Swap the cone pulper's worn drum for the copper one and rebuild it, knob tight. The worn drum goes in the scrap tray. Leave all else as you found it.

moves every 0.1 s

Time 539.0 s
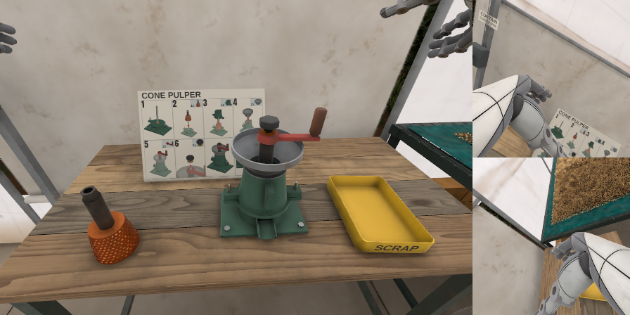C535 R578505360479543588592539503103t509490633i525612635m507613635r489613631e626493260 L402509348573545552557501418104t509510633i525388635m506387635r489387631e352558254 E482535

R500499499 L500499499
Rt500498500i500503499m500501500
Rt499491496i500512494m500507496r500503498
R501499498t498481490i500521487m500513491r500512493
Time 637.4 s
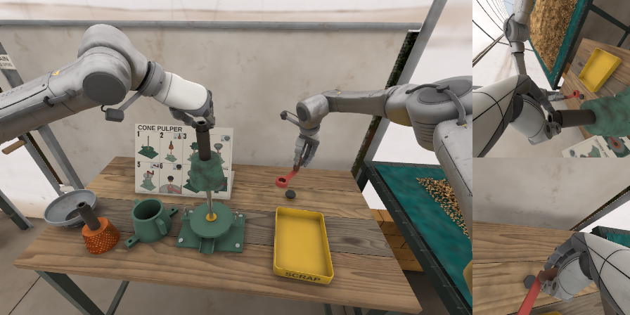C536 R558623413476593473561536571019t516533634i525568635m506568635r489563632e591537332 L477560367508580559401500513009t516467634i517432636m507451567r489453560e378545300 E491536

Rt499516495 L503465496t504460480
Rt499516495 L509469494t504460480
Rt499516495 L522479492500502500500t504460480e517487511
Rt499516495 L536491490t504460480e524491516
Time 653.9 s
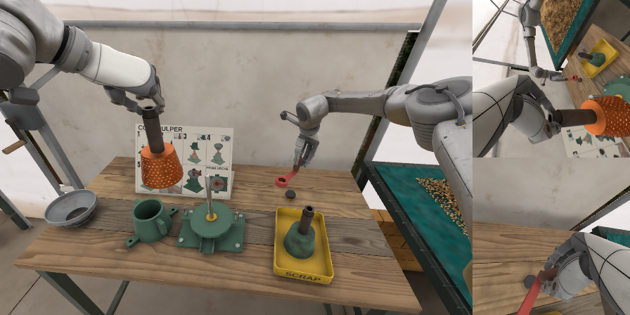C536 R558623413476593473561536571019t516533634i525568635m506568635r489563632e591538332 L454544356493580559401500488008t516466634i517431636m507452568r489454560e362530278 E491536

Rt498516495 L539481513501509500500t505460480
Rt498516495 L536500513501508500500t505460480e525504532
Rt498516495 L532512513501508500500t505460480e521510527
Rt498516495 L527510512500507499500t505460480e519510523
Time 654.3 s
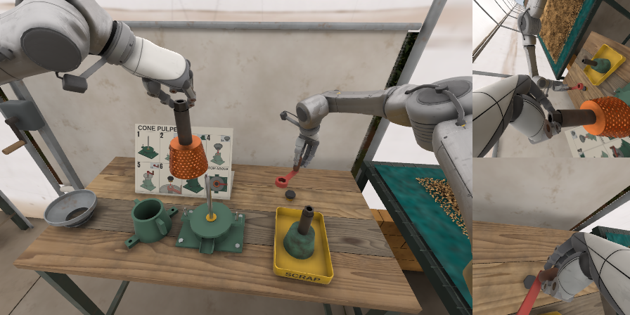C536 R558624413476593473561536571019t516533634i525568635m506568635r489563632e590538332 L469545363499580560400499500008t516466634i517431636m507452568r489454560e372530291 E491536

Rt498516495 L523505509500507499500t505460480e517508519
Rt498516495 L518503506501506500500t505460480e514506515
Rt498516495 L513503503501504500500t505460480e510507511
Rt498516495 L509503501501503500500t505460480e507507508
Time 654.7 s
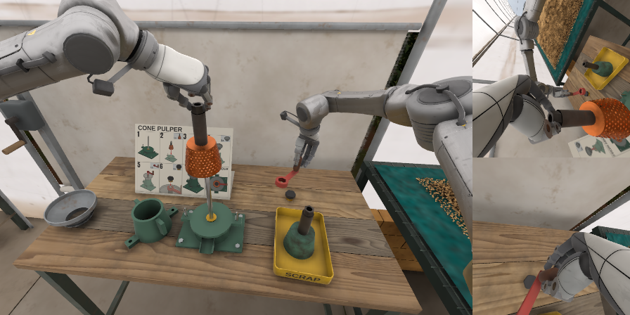C536 R558624413476593473561536571019t516533634i525568635m506568635r489563632e590537332 L476548367504580560400500507008t516466634i517431636m507452568r489454560e378532297 E491536

Rt498516495 L505503500t505460480e505504505
Rt498516495 L502501499t505460480
Rt498516495 L500499497500501500500t505460480
Rt498516495 Lt505460480
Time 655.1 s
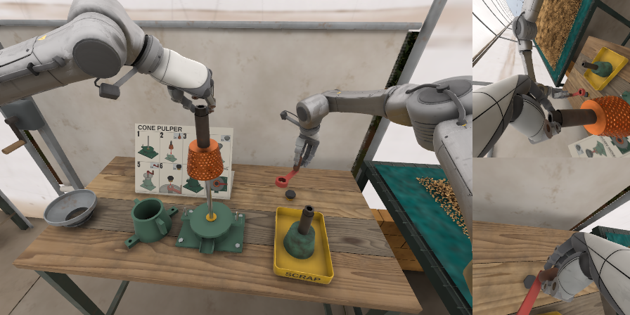C536 R558623413476593473561536571019t516533634i525568635m506568635r489563632e591537332 L477549367505580560400500508008t516466634i517431636m507452568r489454560e379533298 E491536

Rt498516495 L500497497t505460480
Rt498516495 Lt505460480
Rt498516495 Lt505460480
Rt498516495 Lt505460480
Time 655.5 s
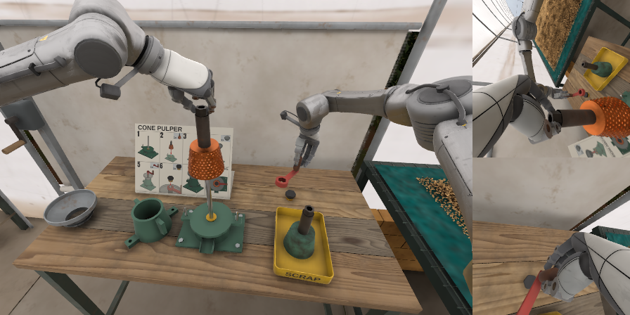C536 R558623413476593473561536571019t516533634i525568635m506568635r489563632e591537332 L478550368505580559400500509008t516466634i517431636m507452568r489454560e379533298 E491536

Rt498516495 Lt505460480
Rt498516495 Lt505460480
Rt498516495 L499496496t505460480
Rt498516495 L498495495t505460480
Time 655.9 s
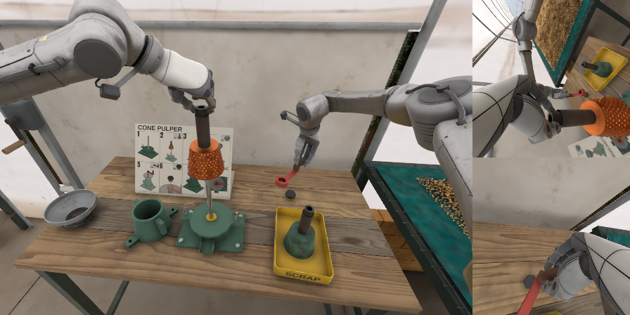C536 R558623413476593473561536571019t516533634i525568635m506568635r489563632e591537332 L477550368505580559400500509008t516466634i517431636m507452568r489454560e379534298 E491536

Rt498516495 Lt506460480
Rt498516495 Lt506460480
Rt498516495 Lt506460480
Rt498516495 Lt506460480
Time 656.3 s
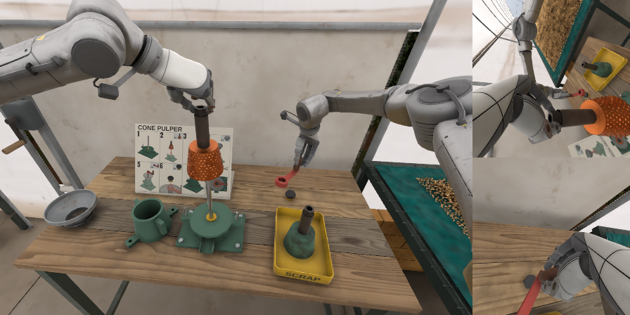C536 R558623413476593473561536571019t516533634i525568635m506568635r489563632e591537332 L477549367505580559400500509008t516466634i517431636m507452568r489454560e378533298 E491536

Rt498516495 L499497497t506460480
Rt498516495 L498500497500501499500t506460480
Rt498516495 L497505496500503498500t506460480
Rt498516495 L497509496500503498500t506460480
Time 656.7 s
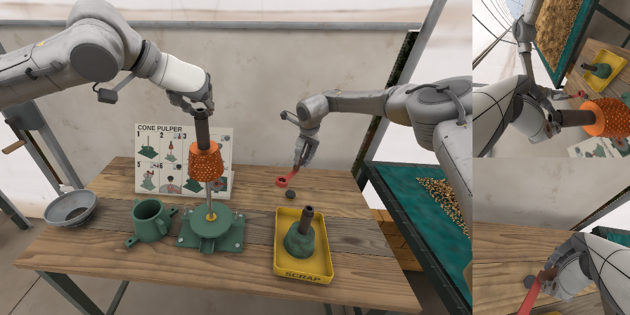C536 R558623413476593473561536571019t516533634i525568635m506568635r489563632e590537332 L477551367507580559401501511008t516466634i517431636m507452568r489454560e377535298 E491536

Rt498516495 L497512496t506460480
Rt499516495 L498513497t506460480
Rt499516495 L499514497t506460480
Rt499516495 L500520497t506460480
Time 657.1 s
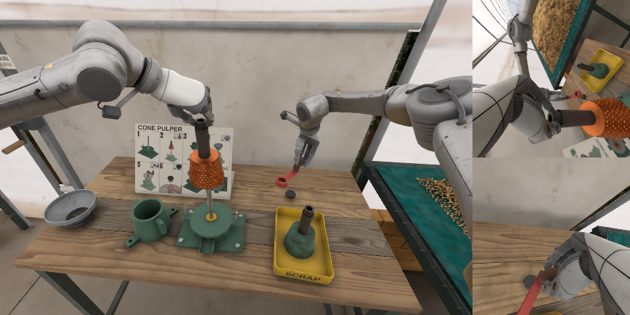C536 R558623413476593473561536571019t516533634i525568635m506568635r489563632e591537332 L476559367509580559401502512008t516466634i517431636m507452568r489454560e376540297 E491536

Rt499516495 L500528497t506460480
Rt499516495 L499535497t506460480
Rt499516495 L499538497t506460480
Rt499516495 L499539496t506460480i509545475e498523499
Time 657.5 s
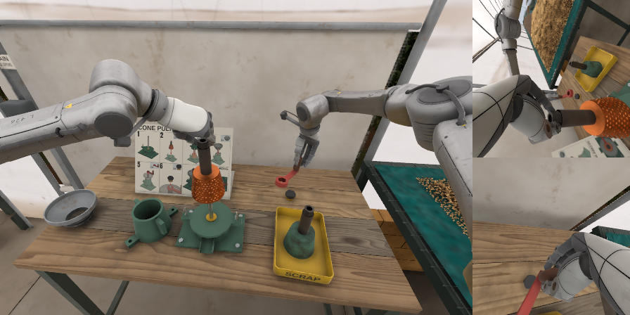C536 R558623413476593473561536571019t516533634i525568635m506568635r489563632e591538332 L476575367509580559401502512008t516466634i517431636m507452568r489454560e375549297 E491536

Rt499516495 L499539496t506460480
Rt499516495 L500538496t506460480
Rt499516495 L500538496t506460480
Rt499516495 L499535497t506460480i510544476
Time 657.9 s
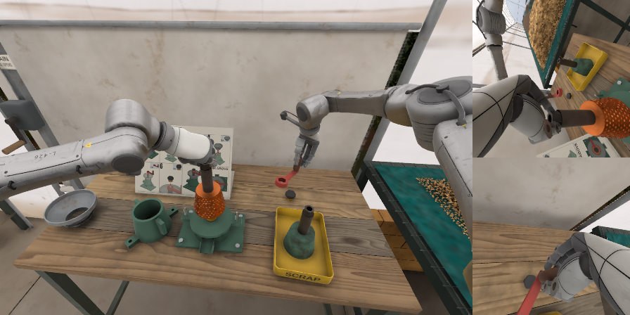C536 R558624413476593473561536571019t516533634i525568635m506568635r489563632e591538332 L476592367509580559401502512008t516466634i516431636m507452568r489454560e374559296 E491536

Rt499516495 L499530496t506460480i510545475
Rt499516495 L499522496t506460480
Rt499516495 L500514496t506461480
Rt499516495 L500508496t506461480
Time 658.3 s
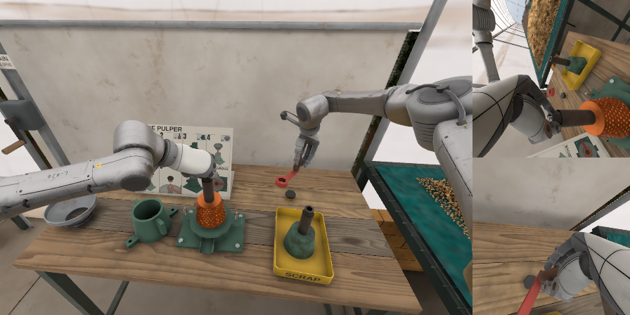C536 R558624413476593473561536571019t516533634i525568635m506568635r489563632e591537332 L476602367509580559401502512008t516466634i516431636m507452568r489454560e374567294 E491536

Rt499516495 L499505496t505461480
Rt499516495m500494498 L499501496t505461480
Rt499516495 Lt505461481
Rt499516495 Lt505461481
Rt499516495 Lt505461481
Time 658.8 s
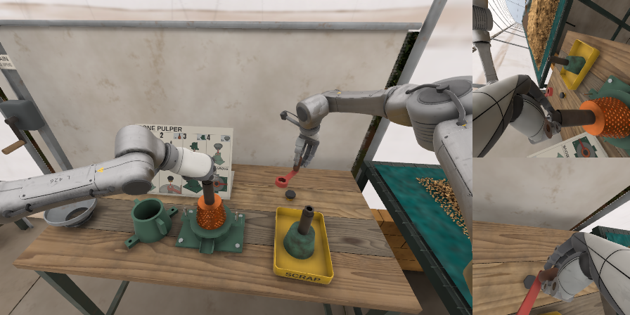C536 R558623413476593473561536571019t516533634i525568635m506568635r489563632e591537332 L476604367509580559401502512008t516465634i516431636m507452568r489454560e374569294 E491536

Rt499516495 L499496497t505461481
Rt499516495 Lt505461481
Rt499516495 Lt505461481
Rt499516495 Lt505461481
Rt499516495 Lt504463483i509544477
Rt499516495 L499499497t502481494i504523492
Rt499516495 Lt500501500i499500500
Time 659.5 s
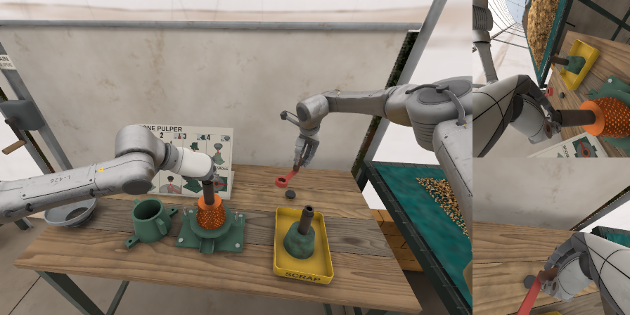C536 R558623413476593473561536571019t516533634i525568635m506568635r489563632e590538332 L476604367509580559401502512008t516466634i516431636m507452568r489454560e374569294 E491536

Rt499516495 L499498497i500499500
Rt499516495 Li500499500
Rt499516495 Lt500500499
Rt499516495 Lt500501500i500500499
Rt499516495i498491498 Lt499505500i500496499m500500501r500501501
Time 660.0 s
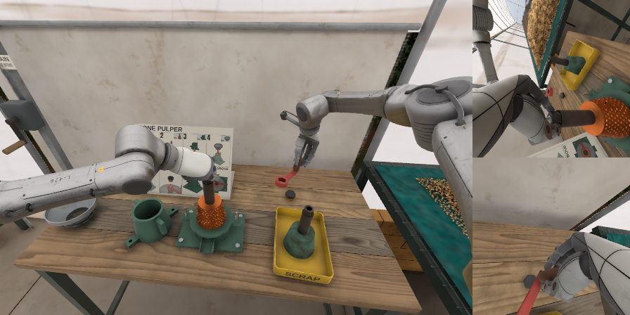C536 R558623414476593473561536571019t516533634i525568635m506568635r489563632e590538333 L476604367509580559401502512012t516468634i516428636m507452568r489454560e374569295 E491536

Rt499516495 Lt498508500i500492499m500502504r500502505
Rt499516495m500494497 Lt498509500i500491499m500502508r500501507
Rt499516495 Li500496500m500502508r500500507
Rt499516495 Lm500500507r500501506
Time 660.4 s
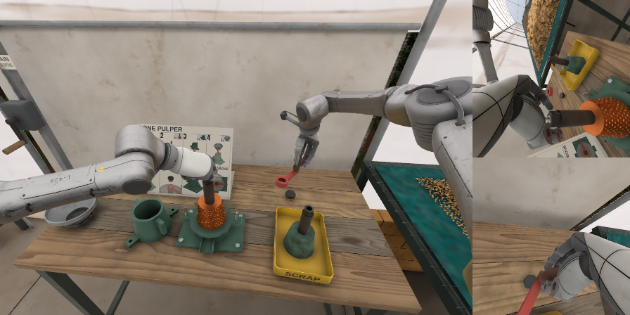C536 R558623414476593473561536571019t516533634i525568636m506568635r489563632e590538333 L476604367509580559401502512023t514476634i516419635m507454574r489455566e374569295 E491536

Rt499516495
Rt499516495 L499494494m500499503r500501503
Rt499516495 L498485487
Rt499516495 L494475481500499500500
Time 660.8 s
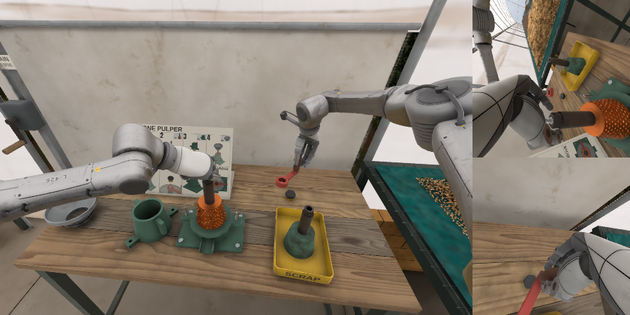C536 R558624413476593473561536571019t516533634i525568636m506568635r489563632e590538332 L476601365509580559401502512025t514478634i516420635m507453580r489456571e373567294 E491536

Rt499516495 L487469479501496500500t500501500i500499500
Rt499516495 L478472483501491501500t499505500i500496500
Rt499516495 L468480490502486502500t499508500i500493500
Rt499516495 L462487497503483502500t498510500i500490500
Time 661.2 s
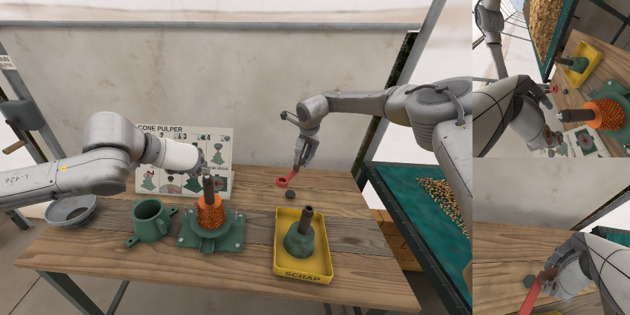C536 R558623414476593473561536571019t516533634i525568636m506568635r489563632e590538333 L467591359500579561400501500031t513482634i516416635m507453580r489456571e366562288 E491536

Rt499516495 L461492502503482502500t498511500i500489500
Rt499516495 L464497504503481502500t498511500i500489500
Rt498516495 L468502503503481503500t498511500i500489500
Rt498516495 L473508503503482503500t498511500i500489500
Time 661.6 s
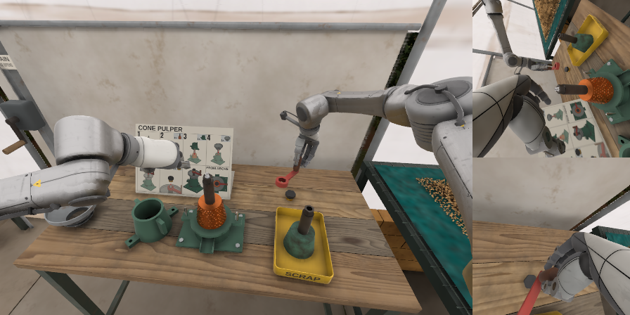C536 R558623414476593473561536571019t516533634i525568636m506568635r489563632e590538333 L452589361482576562404498474052t511496634i516402635m507453580r489456571e362564281 E491536

Rt498516495 L477513502503482503500t498511500i500490500
Rt498516495 L482520502504481502500t498510499i500490499
Rt498516495m500495498 L487524501504481502500
Rt498516495 L491529501504482503500
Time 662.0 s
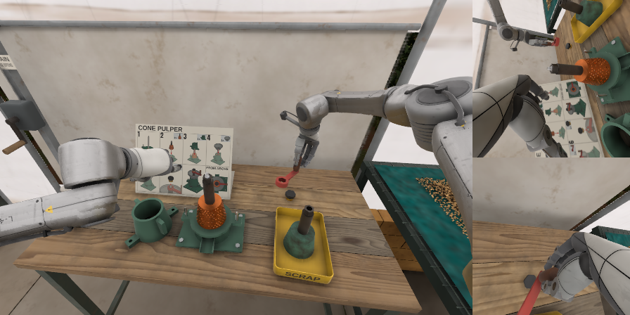C536 R558623414476593473561536571019t516533634i525568636m506568635r489563632e590538333 L443597362464573558414498449071t509509633i516389635m507453580r489456571e363573280 E491536

Rt498516495 L495532501503482503500
Rt498516495 L499537500503482503500t500501500
Rt498516495 L501540500503481503500
Rt498516495 L501542500503481503500
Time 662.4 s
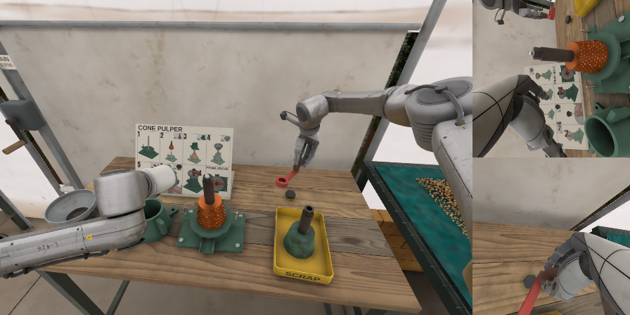C536 R558623414476593473561536571019t516533634i525568636m506568635r489563632e590538333 L440611362447569549430498428073t509510633i516389635m507453580r489456571e371588284 E491536

Rt498516495i499490497 L500544501504482503500e527536506
Rt498516495 L497546502503483503500e525532503
Rt498516495 L493546504503484502500e522529500
Rt498516495 L490539505502488502500
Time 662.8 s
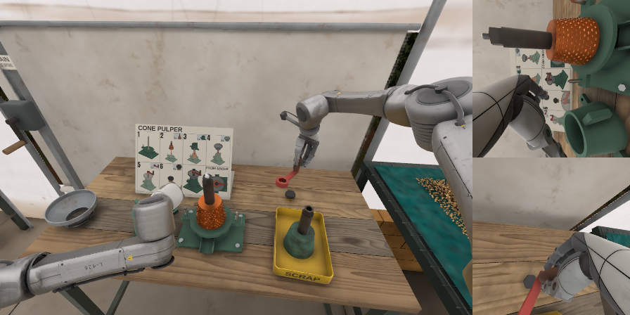C536 R558624414476593473561536571019t516533634i525568636m506568635r489563632e590538333 L438630364434566537451499413073t509510633i516389635m507453580r489456571e380602285 E491536

Rt498516495 L489528505501494501500
Rt498516495 L491514503501498501500
Rt498516495 L495505500
Rt498516495
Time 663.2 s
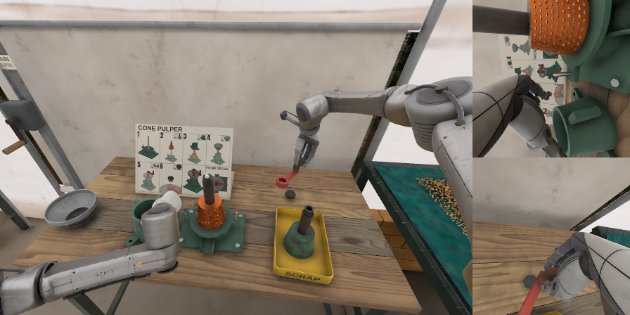C536 R558623414476593473561536571019t516533634i525568636m506568635r489563632e590538333 L435638365431564534456500410073t509510633i516389635m507453580r489456571e382605283 E491536

Rt498516495 L500499499
Rt498516495
Rt498516495
Rt498516495
Rt498516495 L500499500
Rt498516495
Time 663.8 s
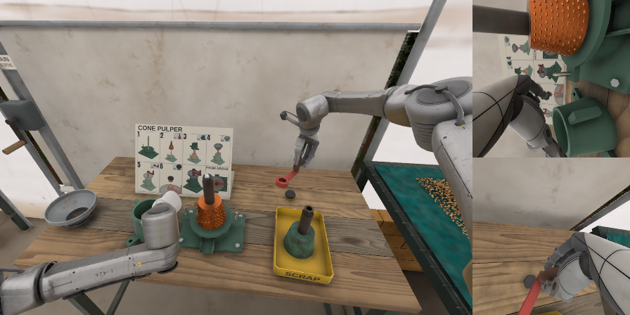C536 R558623414476593473561536571019t516533634i525568636m506568635r489563632e590538333 L435638365431564534456500410073t509510633i516389635m507453580r489456571e382605283 E491536

Rt498516495
Rt498516495
Rt498516495
Rt498516495
Rt498516495 Lt499504498i502492497m499498506r500500502
Rt498516495 Lt498514494i504482491m498483528r499498516
Rt498516495 Lt497523487i507473483m498445541r497470544
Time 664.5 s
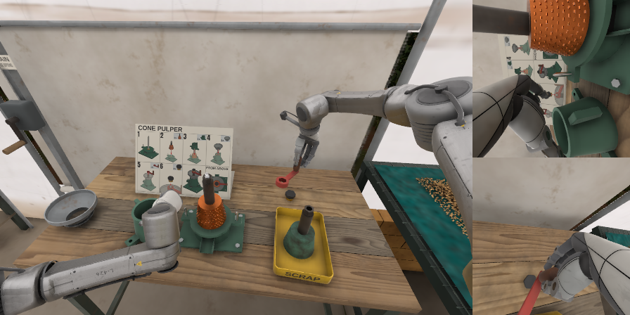C536 R558623414476593473561536571019t516533634i525568636m506568635r489563632e590538333 L435638366431564534456500410082t508515631i518383633m506450591r489457576e382605283 E491536

Rt498516495 Lt498524484i507475480m500421527r498421542
Rt498516495 Li505485485m501424503r500407517
Rt498516495 Li502493491r502433493
Rt498516495 Lm501481492
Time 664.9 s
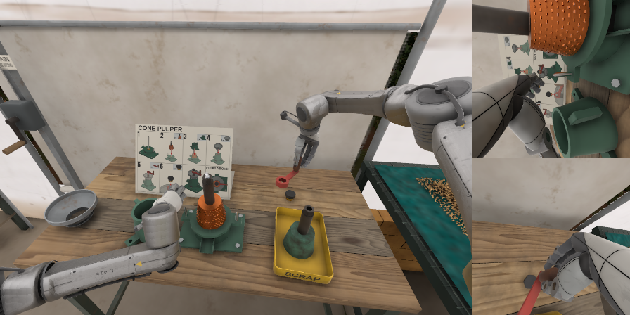C536 R558623414476593473561536571019t516533634i525568636m506568635r489563632e590538333 L435638366431564534456500410104t506538616i524359614m506367618r487373617e382605283 E491536

Rt498516495 Lt500501499r501491494
Rt498516495 L498501500t500499500i500503503m500502502r500501502
Rt498516495 L492506502t500495503i500507507m500507507r500506506
Rt498516495 L486512505t501493506i500510509m500510509r500510510
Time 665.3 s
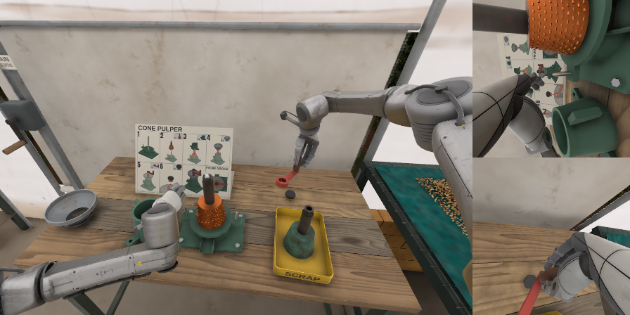C536 R558623414476593473561536571019t516533634i525568636m506568635r489563632e590538333 L434639366431564534456500410104t506537616i525361615m506361616r488361613e381605283 E491536

Rt498516495 L482515507t501491509i500511510m500511510r500511509
Rt498516495 L481516508t501488508i500511509m500511509r500508506
Rt498516495 L481516507t501495504i500505504m500505504r500505504
Rt498516495 L482515507t500497502i500505503m500504503r500504503
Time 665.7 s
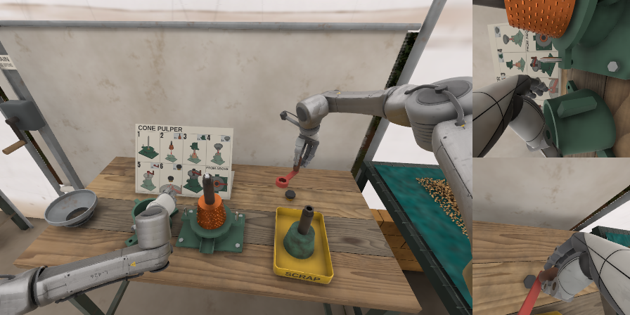C536 R558623414476593473561536571019t516533634i525568636m506568635r489563632e590538333 L426646370431564534456499410104t507525625i525373626m506373627r489372622e379606279 E491536

Rt498516495 L485512506e496498498
Rt498516495 L489508504
Rt498516495 L494504501t500499499
Rt498516495 Lt500499500
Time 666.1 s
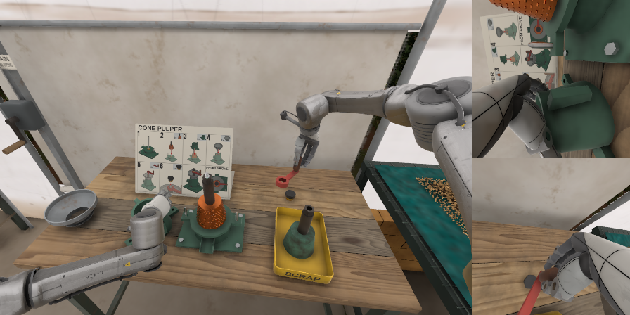C536 R558623414476593473561536571019t516533634i525568636m506568635r489563632e590538333 L422650372431564534456500410104t507525627i524376627m506375628r489375624e377605278 E491536

Rt498516495 Lm500501500
Rt499516495 Lt499495503i500505503m500505502r500505503
Rt499516495 Lt500499500i500501501m500502501r500501501
Rt499516495 Lt501496500i500504502m500505503r500504503
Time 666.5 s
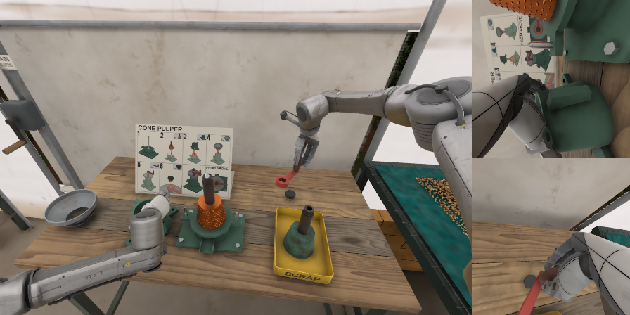C536 R558623414476593473561536571019t516533634i525568636m506568635r489563632e590538333 L422650372431564534456500410104t507521628i524379629m506378630r489377626e377605278 E491536

Rt499516495 Lt501494502i500505504m500506505r500506504
Rt499516495 Lt501491504i500509505m500510505r500509505
Rt499516495 Lt501490506i500511505m500511504r500510504
Rt499516495 Lt501490504i500511503m500511501r500511502
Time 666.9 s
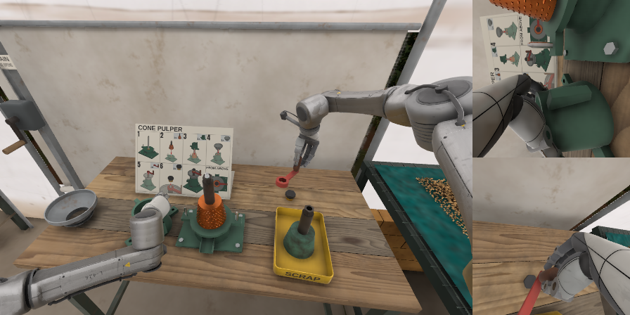C536 R558623414476593473561536571019t516533634i525568636m506568635r489563632e590538333 L422650372431564534456500410104t508515630i524385633m506386634r489384630e377605278 E491536

Rt499516495 Lt499502499i500502501m500499500r500505501
Rt499516495m500496499 Lt498488502i500511503m500503500
Rt499516495 Lt499467505i499521504m500509500r500502501
Rt499516495 Lt500457506i499527505m500512501r500506501
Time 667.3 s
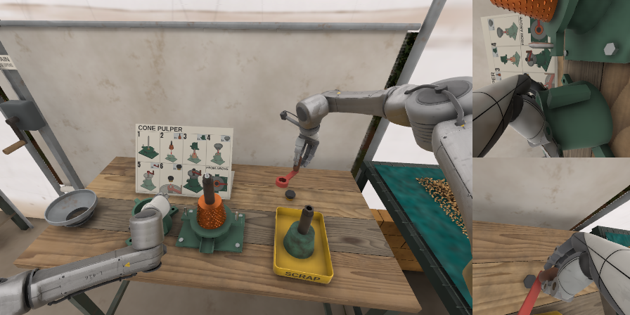C536 R558623414476593473561536571019t516533634i525568636m506568635r489563632e590538333 L422650372431564534456500410104t508515631i525386634m506388635r488390631e377605278 E491536

Rt499516495 Lt499461504m500513501r500507501
Rt499516495 Lt500461499i499535503m500522500r501508501
Rt499516495 Lt500462499r501508501
Rt499516495m500495498 Lt499461499
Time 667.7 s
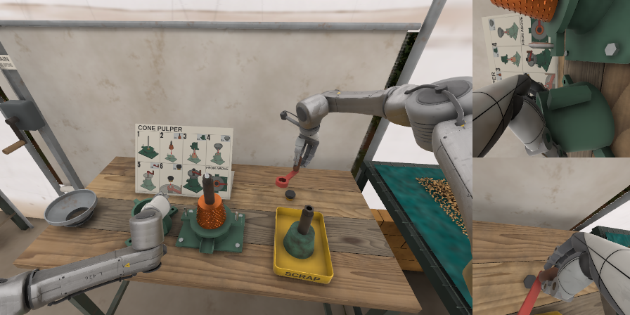C536 R558623414476593473561536571019t516533634i525568636m506568635r489563632e590538333 L422650372432564535456501410099t509507633i525390635m506392635r489394632e377605278 E491536

Rt499516495 L499498499t499463500i499531502m501518500
Rt499516495 L500492499t499464500i499531502
Rt499516495 L500483500t498465500
Rt499516495 L500469500t498464499m500520499
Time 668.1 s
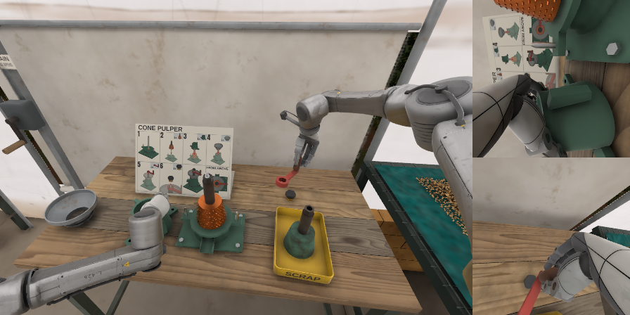C536 R558623414476593473561536571019t516533634i525568636m507568635r489563632e591538332 L422648372431564534456500410100t509506633i526389634m507391635r489393632e377604278 E491536

Rt499516495 L500456499t498464499i497532502
Rt499516495 L501446497t498464499i497533502e494475513
Rt499516495 L502442497t498465499m499521499e494472514
Rt499516495 L501441499t498466500e495472514
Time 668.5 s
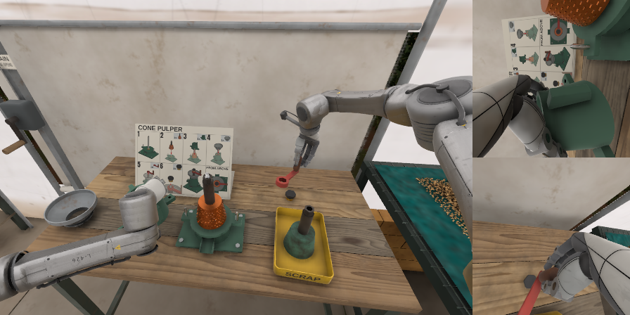C536 R558623413476593473561536571019t516533634i525568636m507568635r489563632e591538332 L422628372431564534456500410099t510505633i526388634m507390635r489392632e373596281 E491536

Rt499516495i498489496 L503443499t498466500e496473514
Rt499516495 L506443499500502500500t498466500e497473514
Rt499516495 L512443497500506500500t498465499e499473514
Rt499516495i498490497m500496499 L519445496500509500500t498465499e499473513
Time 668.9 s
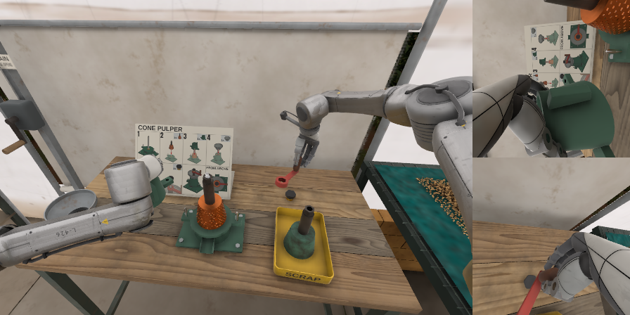C536 R558623413476593473561536571019t516533634i525568635m506568635r489563632e591538332 L424606372433564536452499412100t510505633i526389634m507390635r489392632e372584286 E491536

Rt499516495 L525449495501512500500t498465499e501474513
Rt499516495 L530454495501515499500t498466500e503477512
Rt499516495 L534460494500517499500t498466500e503479511
Rt499516495 L535466494500518500500t498466500i496534503e503480510
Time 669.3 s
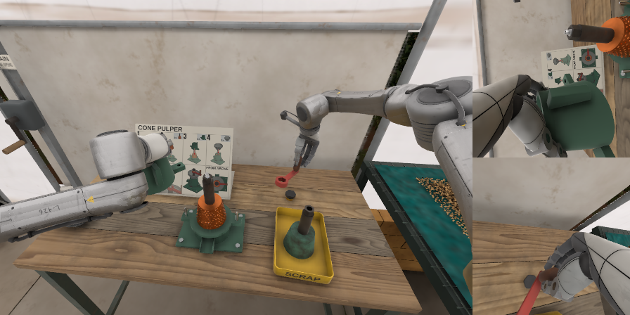C536 R558623413476593473561536571019t516533634i525568636m506568635r489563632e591538332 L435590371440565548437500422100t510505633i526389634m507390635r489392632e372574291 E491536

Rt499516495 L535472494501519500500t498465499
Rt499516495 L534476494501519499500t498465499
Rt499516495 L534479494500519499500t498465499m499522499
Rt498516495 L535481494500519499500t497466499r501509501
